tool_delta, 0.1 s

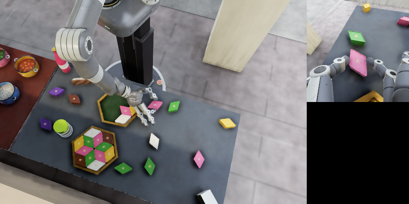R 21 1189 507, 78 61 -10, -13 0 -99, 45, tips 0 -35 176, 30 119 162, 0 33 178, -30 120 162. Camera 2034, 1 92 40, 100 -2 0

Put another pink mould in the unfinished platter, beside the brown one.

R518502478493499505485t500503499i500500500m500497499r500500500
